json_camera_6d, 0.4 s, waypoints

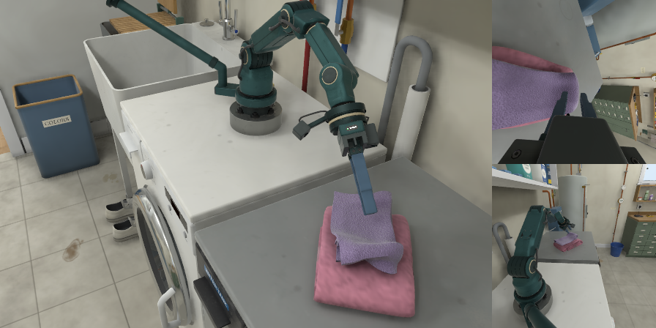R 203 71 679, 19 96 -20, -18 -16 -97, 24. Camera 595, 0 -81 -59
{"arm": {"position": [0.203, 0.071, 0.679], "rotation": [0.964, -0.222, -0.144, -0.182, -0.164, -0.969], "gripper": 0.024}}

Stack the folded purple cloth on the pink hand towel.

{"arm": {"position": [0.199, 0.070, 0.664], "rotation": [0.965, -0.222, -0.142, -0.181, -0.166, -0.969], "gripper": 0.057}}
